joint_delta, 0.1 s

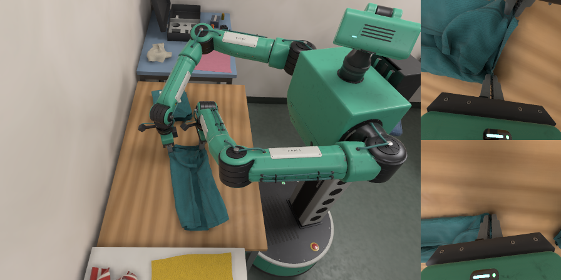R joints 91 35 -114 88 -83 68 51, 616 -200 25, -9 3 -100, 0 -100 -3, 6. L joints 85 -10 -108 83 82 -75 95, 477 -184 25, 9 4 -100, -1 -100 -4, 3. Torso joints 626. Base. Camera 684 582 999, -20 -62 -76, -97 25 5

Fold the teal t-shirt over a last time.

R505509498502497505495501 L498487507486501498498497 B500500500
